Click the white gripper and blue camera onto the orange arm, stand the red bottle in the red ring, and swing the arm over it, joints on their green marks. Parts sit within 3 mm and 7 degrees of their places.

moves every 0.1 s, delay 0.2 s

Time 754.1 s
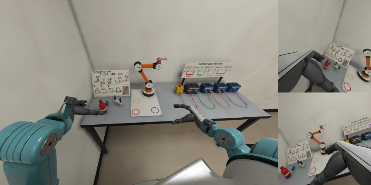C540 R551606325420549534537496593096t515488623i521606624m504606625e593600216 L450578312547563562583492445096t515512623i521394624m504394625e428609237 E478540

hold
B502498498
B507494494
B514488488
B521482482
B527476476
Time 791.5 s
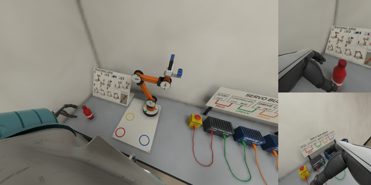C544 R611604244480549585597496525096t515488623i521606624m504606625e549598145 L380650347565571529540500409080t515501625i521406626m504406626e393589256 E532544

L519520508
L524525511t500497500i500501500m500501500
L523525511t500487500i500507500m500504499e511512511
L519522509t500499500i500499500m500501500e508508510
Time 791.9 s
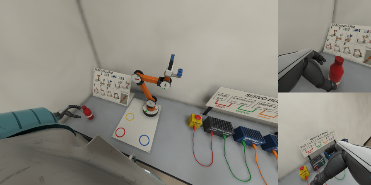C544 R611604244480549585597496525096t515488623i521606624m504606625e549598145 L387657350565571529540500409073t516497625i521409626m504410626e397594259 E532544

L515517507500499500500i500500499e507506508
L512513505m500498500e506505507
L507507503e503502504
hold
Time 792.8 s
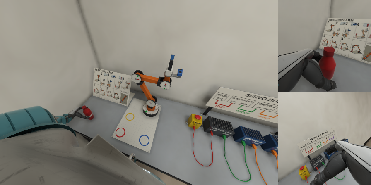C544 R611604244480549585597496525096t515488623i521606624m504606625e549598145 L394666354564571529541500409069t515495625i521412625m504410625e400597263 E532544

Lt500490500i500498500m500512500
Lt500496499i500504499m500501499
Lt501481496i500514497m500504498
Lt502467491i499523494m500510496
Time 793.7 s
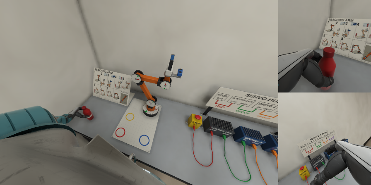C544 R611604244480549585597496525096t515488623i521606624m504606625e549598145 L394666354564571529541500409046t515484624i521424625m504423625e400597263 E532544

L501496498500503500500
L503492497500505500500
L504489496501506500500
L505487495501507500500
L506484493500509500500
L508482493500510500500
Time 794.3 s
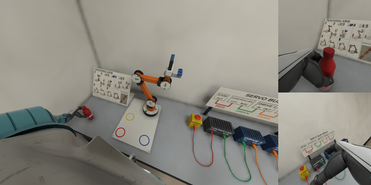C544 R611604244480549585597496525096t515488623i521606624m504606625e549598145 L395663353566571526536500407046t515484624i521424625m504423625e399596262 E532544

L509481492500511500500
L509482491500511499500
L509483491500511499500
L509484492500510500500
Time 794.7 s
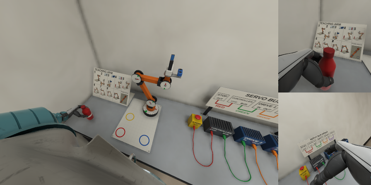C544 R611604244480549585597496525096t515488623i521606624m504606625e549598145 L399656349569571516522501403046t515484624i521424625m504423625e395592259 E532544

L508486493500508500500
L506490494500507500500
L503494497t505462488
hold
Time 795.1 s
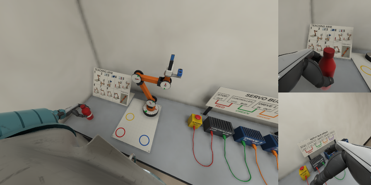C544 R611604244480549585597496525096t515488623i521606624m504606625e549598145 L403650345570571506508500400046t515484624i521424625m504423625e392588257 E532544

hold
hold
L500499500
L501494501500502499500e495494503
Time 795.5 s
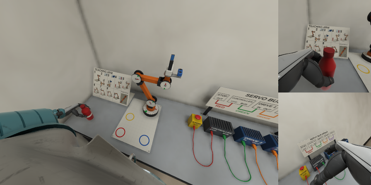C544 R611604244480549585597496525096t515488623i521606624m504606625e549598145 L403648344570571504505501400046t515484624i521424625m504423625e391588257 E532544

L503486502499506499500e489486507
L506477503499510499500e485478512
L513469503499515498500e482471517
L524464501499520497500e481464522
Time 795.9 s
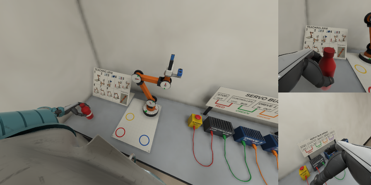C544 R611604244480549585597496525096t515488623i521606624m504606625e549598145 L404644345571570499499500400046t515484624i521424625m504423625e389585258 E532544

L539464495498524496500e482459526
L552468487498527496500e485454531
L559477477497528497500e490456531
L558486469497526497500e496463529
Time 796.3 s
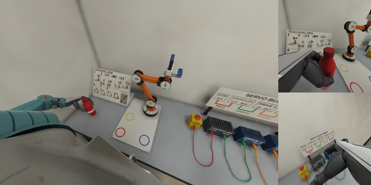C544 R611604244480549585597496525096t515488623i521606624m504606625e549598145 L417630343570567476469499405046t515484624i521424625m504423625e382570267 E532544

L552492465497522497500e500472525
L544495465498517498500e501477519
L536496468498514498500e502483516
L527497473499511499500e502487512
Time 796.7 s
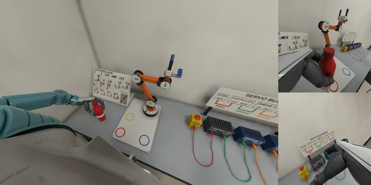C544 R611604244480549585597496525096t515488623i521606624m504606625e549598145 L442625327558563449436497423046t515484624i521424625m504423625e379552281 E532544

L518498481499507499500e501492506
L509499489e501497504
Le500498501
hold
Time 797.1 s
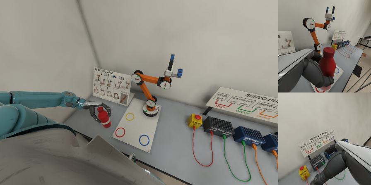C544 R611604244480549585597496525096t515488623i521606624m504606625e549598145 L450624318553561441428496431046t515484624i521424625m504423625e380548284 E532544

hold
hold
L500499500500501500500
L500499501
L499498502500501500500
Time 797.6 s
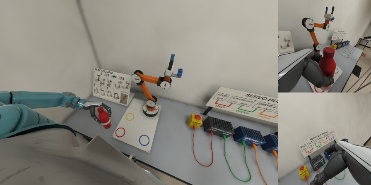C544 R611604244480549585597496525096t515488623i521606624m504606625e549598145 L450624318553561441428496431046t515484624i521424625m504423625e380548284 E532544

L499498503500502500500
L499498503e502495507
L499497504501503500500e503492510
L500497504501503501500e503492510
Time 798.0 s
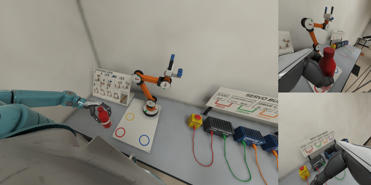C544 R611604244480549585597496525096t515488623i521606624m504606625e549598145 L450623319552561440426496433046t515484624i521424625m504423625e380548285 E532544

L502497504501504501500e504495510
L503497503500504500500e504496511
L504496504501505500500e505495514
L508497505501507501500e507496516
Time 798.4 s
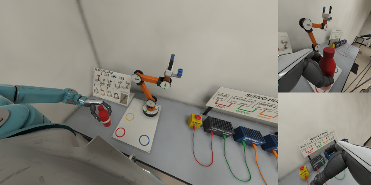C544 R611604244480549585597496525096t515488623i521606624m504606625e549598145 L450622320548562438423497436046t515484624i521424625m504423625e382546290 E532544

L512498505501508501500e508498518
L513499503501507500500e508500516
L512499500501506500500e506501513
L510499499500505500500e505501510
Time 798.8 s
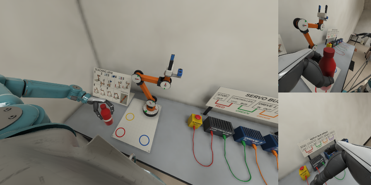C544 R611604244480549585597496525096t515488623i521606624m504606625e549598145 L454621322541563435417497444046t515484624i521424625m504423625e385544296 E532544

L510500499500504500500e505501509
L511500500501504500500e504502508
L514501499501504500500e505504508
L518502496501505500500
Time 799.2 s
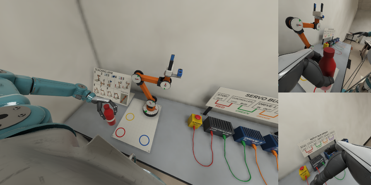C544 R611604244480549585597496525096t515488623i521606624m504606625e549598145 L458621321537564432413497450046t515484624i521424625m504423625e388545300 E532544

L520502495501505500500
L521502494501505501500e507506509
L522502493501504501500e507507507
L522502493502503500500e506507505
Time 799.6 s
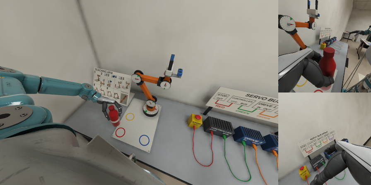C544 R611604244480549585597496525096t515488623i521606624m504606625e549598145 L465622320532565431410498456046t515484624i521424625m504423625e390546304 E532544

L521502492e505508503
L520502492501501500500e503512500
L518502492501500500500e497524490
L516502493502498500500e495526486
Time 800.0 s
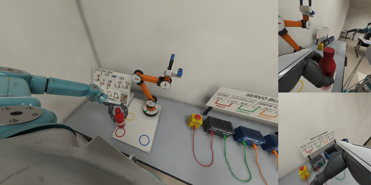C544 R611604244480549585597496525096t515488623i521606624m504606625e549598145 L475623316529566431408498460046t515484624i521424625m504423625e393549307 E532544

L515501494502496500500e494523485
L512501496502494500500e493520484
L506500499502493500500e494513486
L502500502502493500500e494506488
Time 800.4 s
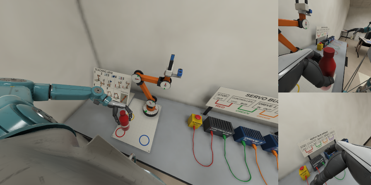C544 R611604244480549585597496525096t515488623i521606624m504606625e549598145 L481624313530567432409498458046t515484624i521424625m504423625e392557304 E532544

L498500503501493500500e494503489
L495500504501493500500e493502488
L493500504501493500500e493501488
L492501504501493500500e493500488
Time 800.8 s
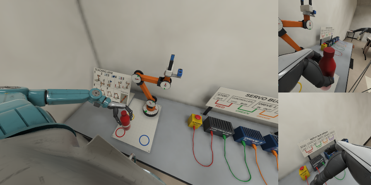C544 R611604244480549585597496525096t515488623i521606624m504606625e549598145 L481625314537569437414499449046t515484624i521424625m504423625e389561298 E532544

L491501504501494500500e494503487
L490500505501494500500e494503486
L488500505501494500500e494502486
L487500505500494500500e494502485
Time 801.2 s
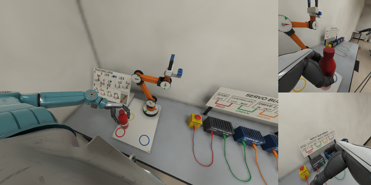C544 R611604244480549585597496525096t515488623i521606624m504606625e549598145 L478625316542570442419500441046t515484624i521424625m504423625e386562293 E532544

L486500505500494501500e493502483
L485500505500494501500e495502485
L486500505501495500500e495501486
L487500505501495500500e496501487
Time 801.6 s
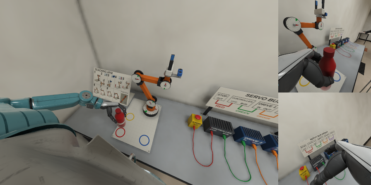C544 R611604244480549585597496525096t515488623i521606624m504606625e549598145 L472625319547570447425500433046t515484624i521424625m504423625e384563286 E532544

L488500504500496500500
L490500503500497500500
L493499502500498501500
L496499501500499501500
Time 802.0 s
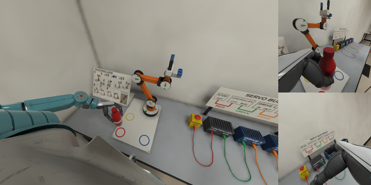C544 R611604244480549585597496525096t515488623i521606624m504606625e549598145 L467625321551570450430500429046t515484624i521424625m504423625e382563280 E532544

hold
L499500500
Lt503461488m501514497
hold
L500501501
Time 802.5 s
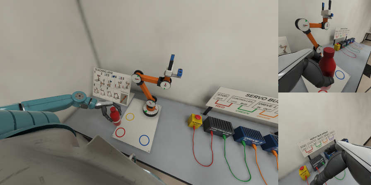C544 R611604244480549585597496525096t515488623i521606624m504606625e549598145 L465626321551571451431500428046t515484624i521424625m504423625e381563279 E532544

L500508501500501500500
L500518502500503500500
L499532504500506500500
L497544506501508500500
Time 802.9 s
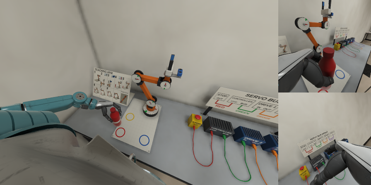C544 R611604244480549585597496525096t515488623i521606624m504606625e549598145 L465628321550571450430500429046t515484624i521424625m504423625e382564279 E532544

L496551505501506500500
L497550502500504500500e522535504
L499538499e518526503
L500525499501502501500
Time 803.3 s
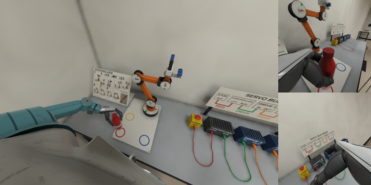C544 R611604244480549585597496525096t515488623i521606624m504606625e549598145 L464650323546570446423500436046t515484624i521424625m504423625e391580283 E532544

L500512499501501501500
L500504500
hold
hold
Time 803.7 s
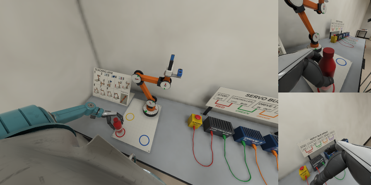C544 R611604244480549585597496525096t515488623i521606624m504606625e549598145 L464657323544571445422500437046t514484624i521424625m504423625e394585283 E532544

L501504498500500501500
L502510497500500502500
L503514496t505461488
L503513497501500501500
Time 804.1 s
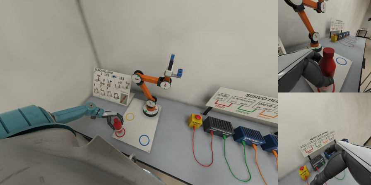C544 R611604244480549585597496525096t515488623i521606624m504606625e549598145 L464658322544571445422499437046t514484624i521424625m504423625e395585283 E532544

L502510499
L501508500
L500504500
hold
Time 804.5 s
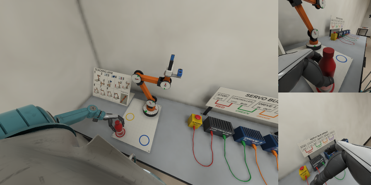C544 R611604244480549585597496525096t515488623i521606624m504606625e549598145 L465663321543572446422499437046t515484624i521424625m504423625e397589283 E532544

hold
R498500503500499498500t500505501i500495501m500494500 Lt502480496i499514497m500508498
R495499508501497495500t500511501i500489501m500489500 Lt501500500i500501500m500501500
R488499518501494491500t500507502i500495501m500496500 Lt500501500i500499500m500499500
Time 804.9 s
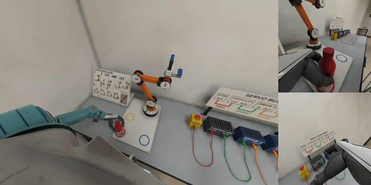C544 R611604245480549585597495525096t515488623i521605624m504606625e549598145 L465664321543572446422499437046t515484624i521424625m504423625e398590282 E532544

R482499527501492487500t500518502i500489501m500493500 Lt500501500i500498500m500498500
R476499536501491486500t500502500i500498500m500497500 Li500498500m500497500
R472499542502491486500t500511501i500493501m500495500 Lt500501500i500497500m500497500
R470498544502491486500t500492498i500503499m500499500e504517524 Lt500507500i500492500m500492500
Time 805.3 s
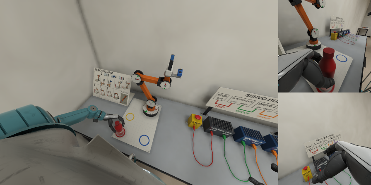C544 R604604256480551583591479535074t515505626i521592626m504595625e549602150 L465664321543572446422499437052t515488624i521422625m504420625e398589282 E532544

R469496543501492486500t500501500i500498500m500498500e506515524 L499498501t500512500i500487500m500488500
R467494542501492487500t501513500i500490500m500494500e509514524 L496493504t500509500i500490500
R465492541501492488500t500497499i500502499m500501500e511512524 L493487509i500495500m500496500
R464489539501492488500i500506499e512511525 L489478516
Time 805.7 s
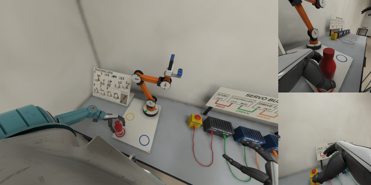C544 R593603272481554582581462544074t515503625i521591626m504593625e550607159 L465663321543572446422499437071t515496624i521411625m504410625e397589282 E532544

R463487536502492488500e512510527 L488468521499499500500t500496500i500504500m500503500
R462485534502492489500e512510529 L494459522t500495500i500503500m500501500
R462483533501492489500e516508532 L503453520500499500500t501483500i499511500m500505499
R462480532501492489500e522506535 L511451517500498500500t500497500i500502500m500501500
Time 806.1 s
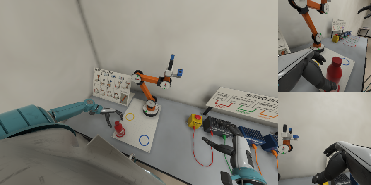C544 R575597290481556581566446552080t515499624i521594625m504595625e555613173 L461650330543572446423498436070t515496624i521411625m504410625e393580287 E532544

R462479531501492488500e521505538 L517452515500497499500t500502500i500499500m500502500
R462479530501493488500e522502542 L521453513499497499500
R461478530501493489500e526498547 L523453512499497499500i500498500
R462477531501492489500e530494552 L526453513500497499500t500502500
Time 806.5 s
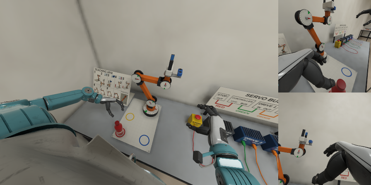C544 R561590302482558580552437557081t515499624i521594625m504595625e561616185 L466632336545572447425499434063t515492625i521414625m504412625e389571291 E532544

R464478532501492489500e528489556 L527454513500497499500t500501500
R465479534501492489500e517486556 L528455513500496499500
R466480536501492489500e504485553 L529457513500496499500
R468482539501492489500e498483551 L530458514500495499500
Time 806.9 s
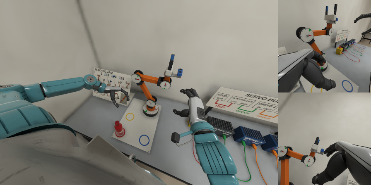C544 R545581315484559579534428561081t515499624i521595625m504595625e572613206 L477612341547572449428499431066t515494625i521413625m504413625e389560298 E532544

R471484543502492488500e499479548 L531459515500495499500
R477490547502492488500e502476545 L533461517499494498500
R483496549501491488500e504473540 L535463520499493498500
R494505548501491488500e509474532 L536467523500491498500
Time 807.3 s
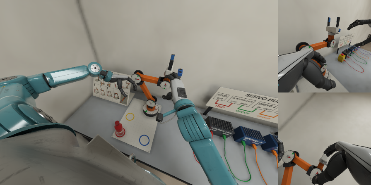C544 R531573335487561578512422562081t515499624i521595625m504595625e573603233 L492592348552571452433499426066t515494625i521413625m504413625e395559307 E532544

R503511543501492489500e512477523 L537471527500490499500
R509514530501494493500e511484513 L538479530500488498500
R510512518501496496500e509491505 L538485534500487498500
R507508508 L535495534500486498500
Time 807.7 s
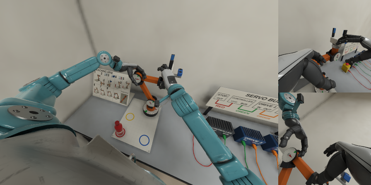C544 R531577352488562578493421561081t515499624i521595625m504595625e576593244 L508580359559570459444499417066t515494625i521413625m504413625e409566316 E532544

L531503533499486498500
L522509524500488498500
L514509514500491498500
L506507506
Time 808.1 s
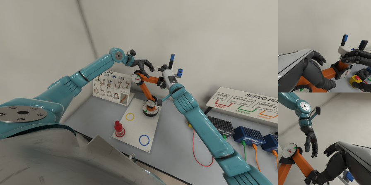C544 R533579355488562578490421561081t515499624i521595625m504595625e578593244 L521580372567568470460499408066t515494625i521413625m504413625e423570322 E532544

hold
L499501500501499500500
L499500500
hold
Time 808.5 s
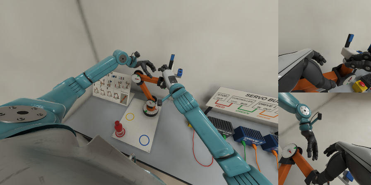C544 R533579355488562578491421561081t515499624i521595625m504595625e578593244 L523582374569567473464500407066t515494625i521413625m504413625e424572322 E532544

R501500499
R506499498
R511499496
R516497494
